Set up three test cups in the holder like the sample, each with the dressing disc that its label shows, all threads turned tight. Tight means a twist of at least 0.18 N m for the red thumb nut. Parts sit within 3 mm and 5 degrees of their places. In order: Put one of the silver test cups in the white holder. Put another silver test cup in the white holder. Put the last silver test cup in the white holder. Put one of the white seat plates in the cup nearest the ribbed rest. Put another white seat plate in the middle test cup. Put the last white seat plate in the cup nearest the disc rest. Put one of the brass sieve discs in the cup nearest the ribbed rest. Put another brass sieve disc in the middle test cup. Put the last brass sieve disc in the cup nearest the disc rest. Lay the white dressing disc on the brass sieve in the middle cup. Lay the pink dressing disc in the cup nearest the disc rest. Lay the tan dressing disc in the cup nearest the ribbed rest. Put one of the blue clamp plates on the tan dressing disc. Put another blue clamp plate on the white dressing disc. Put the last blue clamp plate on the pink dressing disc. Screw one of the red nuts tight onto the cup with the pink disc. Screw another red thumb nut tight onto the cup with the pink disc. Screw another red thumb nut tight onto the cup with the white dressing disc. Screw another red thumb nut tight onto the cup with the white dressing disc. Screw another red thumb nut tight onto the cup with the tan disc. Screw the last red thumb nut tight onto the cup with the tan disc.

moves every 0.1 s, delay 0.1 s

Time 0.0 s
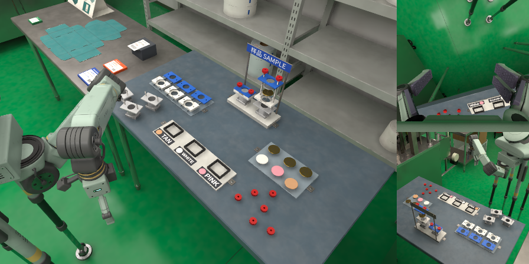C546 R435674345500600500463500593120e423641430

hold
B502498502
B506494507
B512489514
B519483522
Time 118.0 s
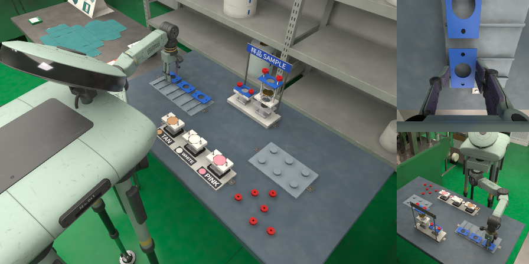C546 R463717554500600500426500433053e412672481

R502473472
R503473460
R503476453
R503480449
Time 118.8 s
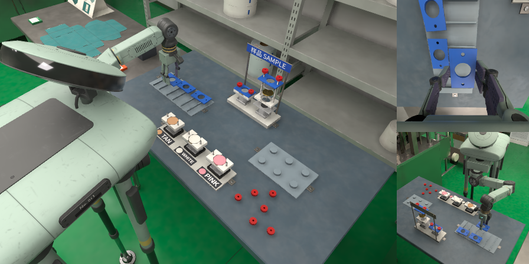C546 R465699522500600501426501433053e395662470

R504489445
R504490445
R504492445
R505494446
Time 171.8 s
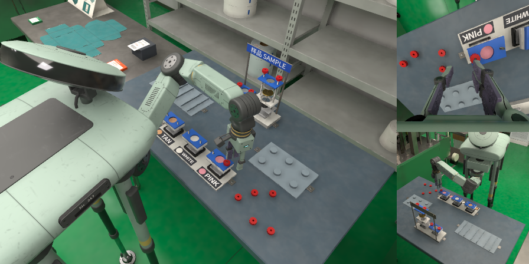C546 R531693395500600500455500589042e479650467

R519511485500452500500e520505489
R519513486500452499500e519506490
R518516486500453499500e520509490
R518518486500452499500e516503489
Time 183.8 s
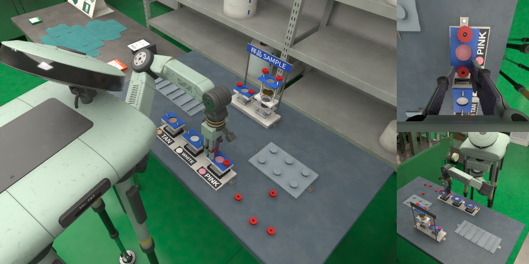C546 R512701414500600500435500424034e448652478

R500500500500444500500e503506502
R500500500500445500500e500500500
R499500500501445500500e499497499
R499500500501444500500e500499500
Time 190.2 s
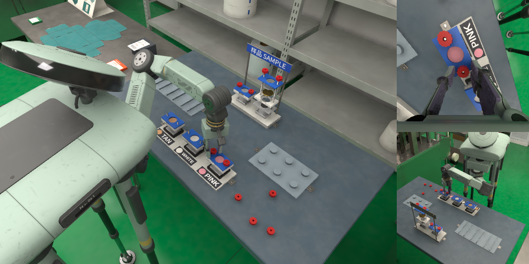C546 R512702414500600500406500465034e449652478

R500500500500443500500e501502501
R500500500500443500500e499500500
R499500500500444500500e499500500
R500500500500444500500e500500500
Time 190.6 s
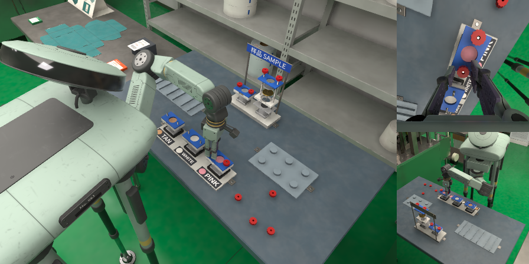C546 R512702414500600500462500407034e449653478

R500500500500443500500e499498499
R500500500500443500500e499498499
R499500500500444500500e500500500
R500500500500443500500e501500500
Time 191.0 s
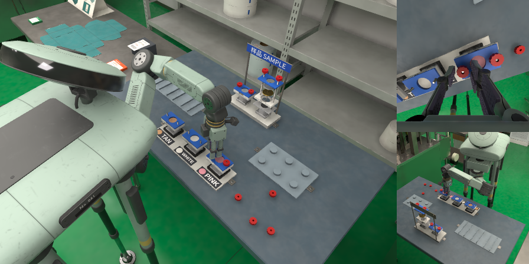C546 R512702414500600500542500409034e449652478

R500500500500443500500e499498499
R500500500500443500500e501500499
R500500500500447500500e502504501
R500500499500466500500
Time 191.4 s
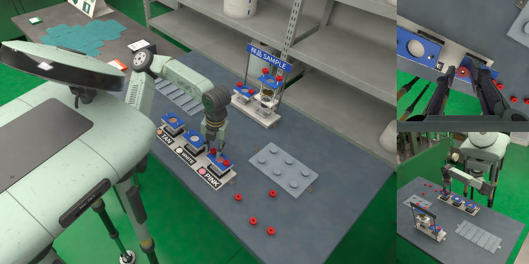C546 R511702414500600500596500471034e448652478

Re501500500
hold
R500500500500500500482
hold
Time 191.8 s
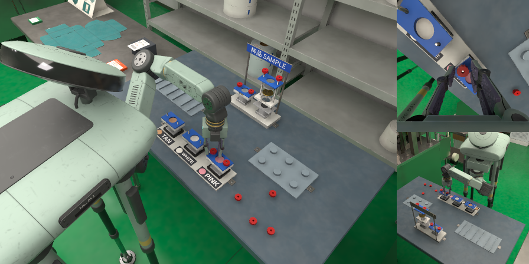C546 R511702414500600500600500500034e449653478

hold
hold
hold
hold
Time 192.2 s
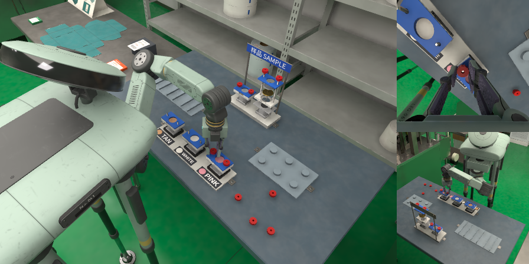C546 R511702414500600500600500500024e449653478

R500500501500504500500
R500500501500523500500
R500500501500544500500e517529509
R501500500500555500500e516524507
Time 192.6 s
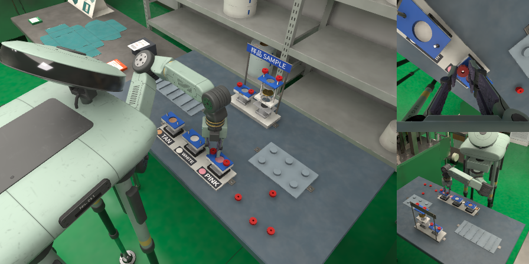C546 R511702414500600500599500487024e450655479

R501500500500556500500e508512503
R501500500500556500500e502503501
R501501500500556499500e499500500
R501501500500558499500e498499500
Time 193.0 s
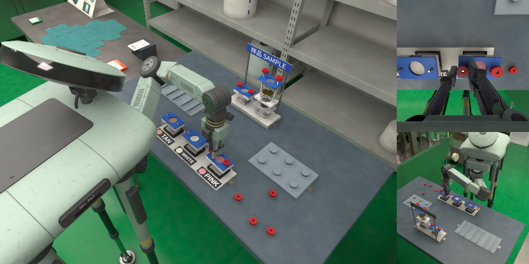C546 R511702414500600500559500419024e454662481

R501501500500556500500e500501501
R501500500500556500500e501501500
R501500500500557500500e500499500
R501501500500557500500e499498500
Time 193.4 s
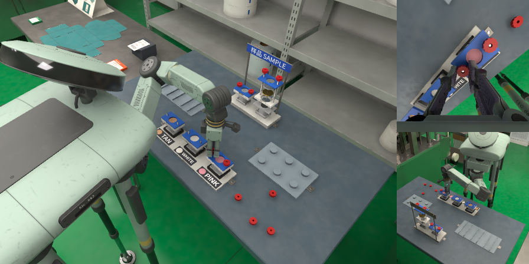C546 R511702414500600500479500402024e454662481

R501501500500556499500e500501500
R501501500500557499500e501502500
R501501499500557500500e500499500
R501500499500557500500e500497499
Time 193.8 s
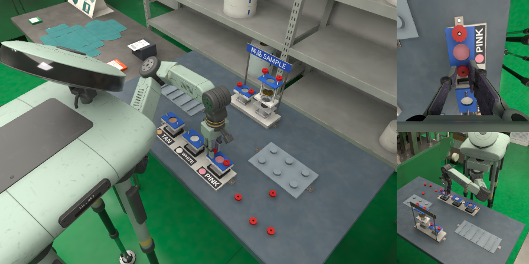C546 R511702414500600500413500450024e454662481

R501501499500557500500e501500500
R500501499500558500500e502502500
R500501499500558500500e500500500
R500501499500557500500e498498500
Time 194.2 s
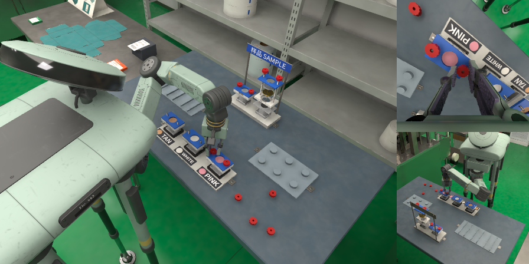C546 R512702414500600500405500531024e455662481

R500500499500557500500e500500500
R500500499500557500500e501502501
R500500500500557500500e499499500
R500500500500557500500e498498500
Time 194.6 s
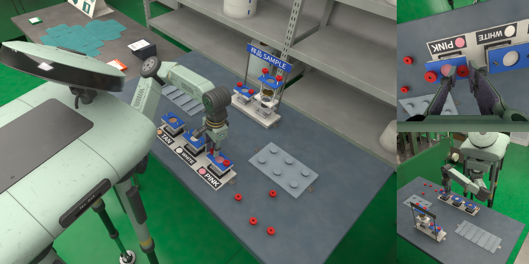C546 R512702414500600500459500591024e455662481

R500500500500556500500e503505501
R500500500500556500500
R499500500500553500500e517527504
R500500500500535500500
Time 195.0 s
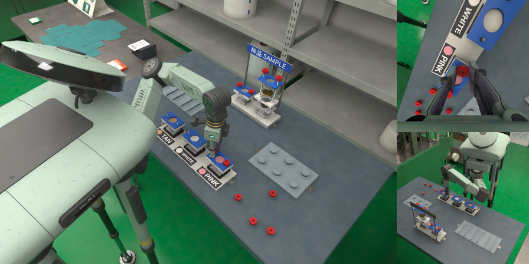C546 R512702414500600500540500592024e457666482

R500500500500513500500
hold
hold
R500500500500478500510
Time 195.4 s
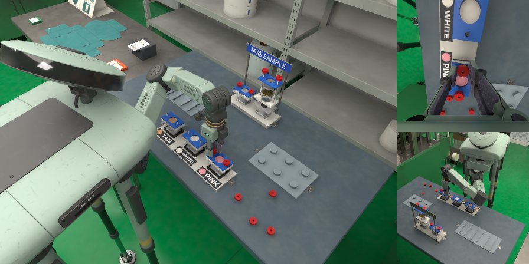C546 R511702414500600500566500575024e460670482

R500500500500456500500
R500500500500447500500e479467494
R500500500500446500500
R500500500500446500500
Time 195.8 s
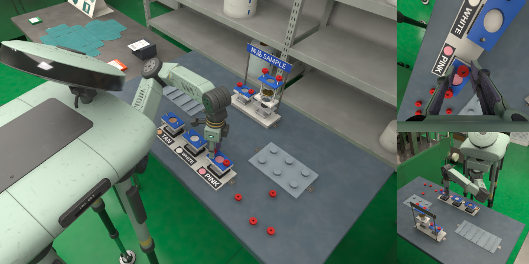C546 R512702414500600500520500598034e455662481

R500500500500446500500e489481494
R500500500500447500500e496495499
R501500500500445499500e498500501
R500500500500447499500e498500500
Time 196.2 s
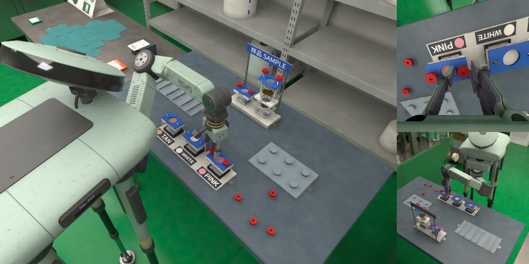C546 R511702414500600500444499583034e450653478

R500500500500447500500e500501501
R500500501499446500500e501503501
R500500501500445500500e498497499
R500500500500446500500e498497499
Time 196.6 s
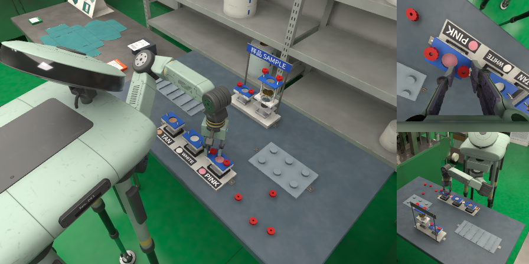C546 R512702414500600500402500519034e449653479

R500500500500446500500e499499500
R500500500500446500500e499499500
R500500500500445500500e498498499
R500500500500445500500e500501500
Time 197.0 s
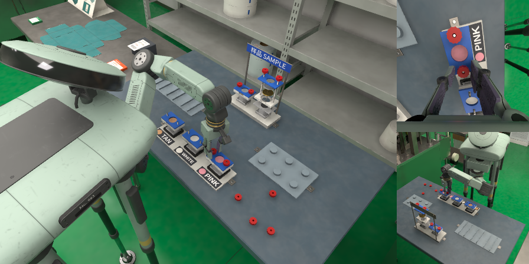C546 R512702414500600500417500444034e449652478

R500500500500450500500e500501501
R500500500500469500500
R500500500500489500500e500501501
hold
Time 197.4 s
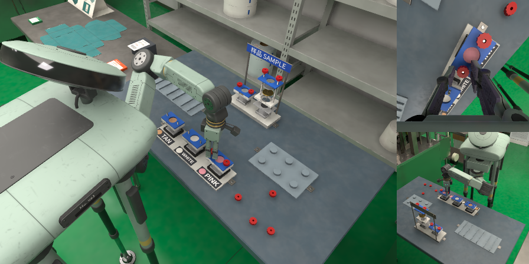C546 R512702414500600500471500404034e448652478

R500500500500500500482
hold
hold
hold
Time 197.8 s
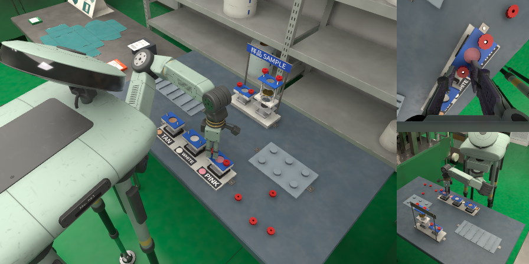C546 R512702414500600500473500404030e449652478

hold
hold
hold
hold
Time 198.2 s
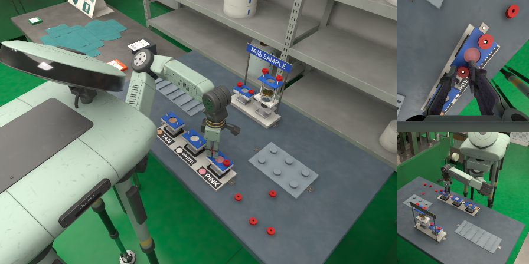C546 R512702414500600500472500404024e449652478

R500500500500504500500
R500500500500521500490
R500500500500539500500
R500500500500549500500
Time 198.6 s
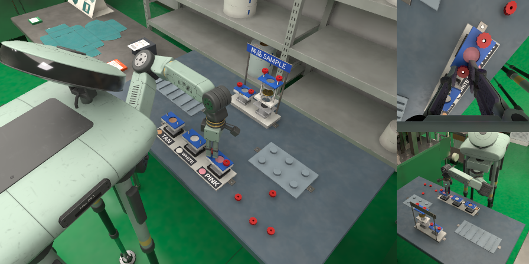C546 R512702414500600500461500408024e450654479

R500500500500550500500e510516504
R500500500500551500500e501501500
R500500500500551500500e501502500
R500500500500550500500e501501500
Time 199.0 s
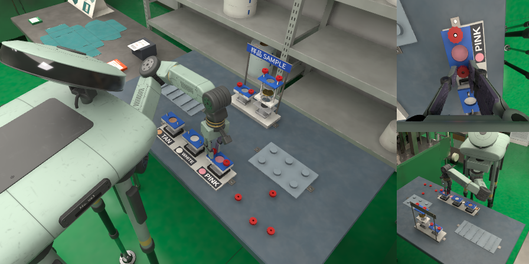C546 R512702414500600500409500458023e454661481

R501500500500551500500e499498500
R500500500500551500500e501501500
R500500500500550500500e500500500
R501500500500550500500e498497500
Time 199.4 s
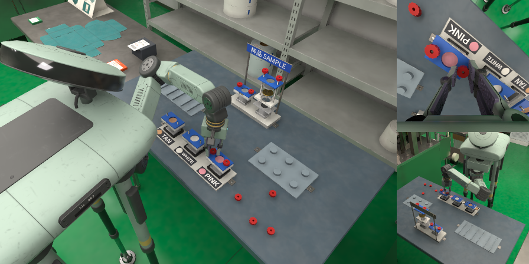C546 R511702414500600500405500530023e454662481

R501500500500551500500e501500500
R501500500500547500500e501501500
R500500500500542499500e501502500
R500500500500536499500e497497499
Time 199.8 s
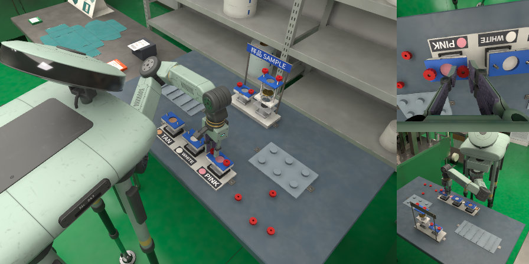C546 R511702414499600500449500586023e455662481

R501500500500529500500e499497499
R501500500500524500500
R500500500500521500500e501500500
R500500500500519499500e495494499
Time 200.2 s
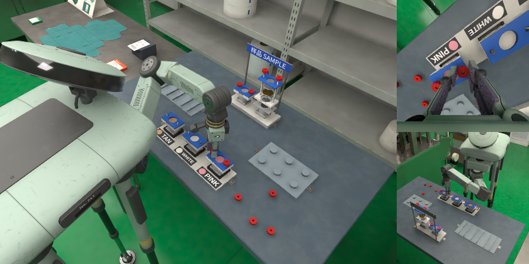C546 R511702414499600500491500600023e455662481

R500500500500516499500
R501500500500510500500
hold
hold
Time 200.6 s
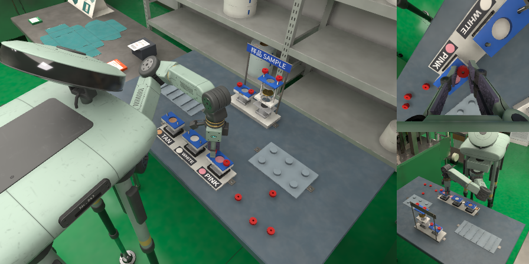C546 R511702414500600500512500599023e454662481

R500500500500501500513
hold
hold
hold
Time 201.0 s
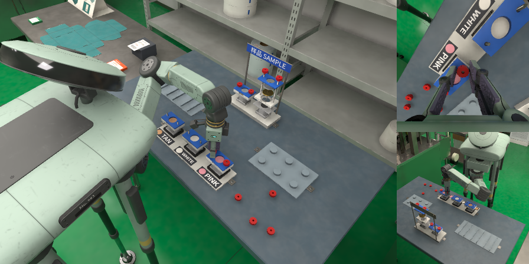C546 R511702414500600500514500599032e454662481

R500499499
R500494499
R502486497500497500505
R507476490500489500500e506475489
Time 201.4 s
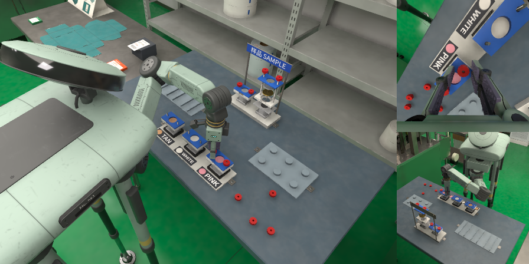C546 R511701414500600500514500599037e455661481

R514471480500479500500e512462481
R522477468500467500500e528466477
R528486458500458500500e548483476
R530496455500455499500e558498475
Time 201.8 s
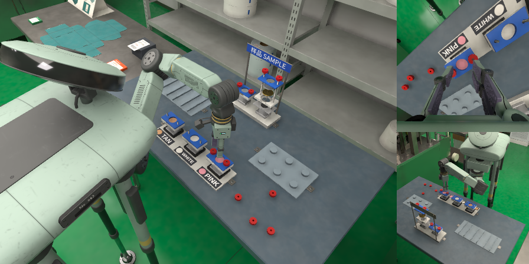C546 R517690406500600500484500599042e461649474

R531503455500453499500e555502473
R530507455500453499500e554507471
R530511454499453500500e550507468
R531514454499453499500e545507467
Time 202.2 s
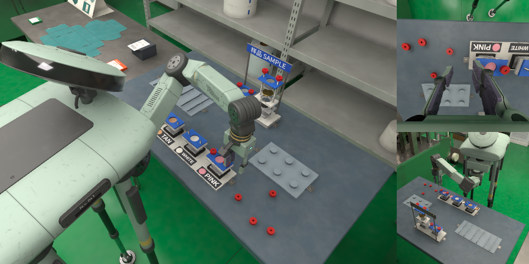C546 R530690387500600501425499567042e485648462

R531516455500454499500e543510465
R529518457500455499500e537510465
R529520458499456499500e533511464
R528522458499457499500e530512464
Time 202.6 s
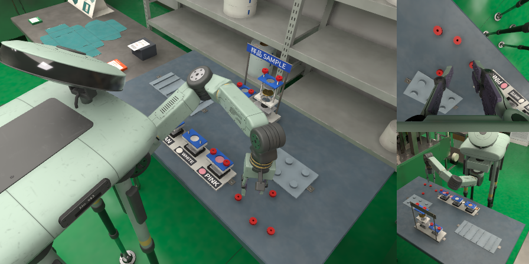C546 R543697367499600501400499504042e504651446

R527524459500458499500e526508463
R524525465500463499500
R519523472499471499500
R512519484499482499500
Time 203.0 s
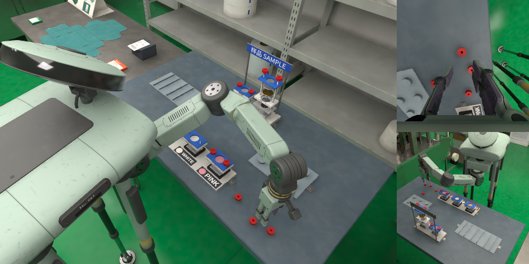C546 R554706350499600501415500447042e515655431

R506514492500491499500
R503508497
R501503499499499500500
R500501501
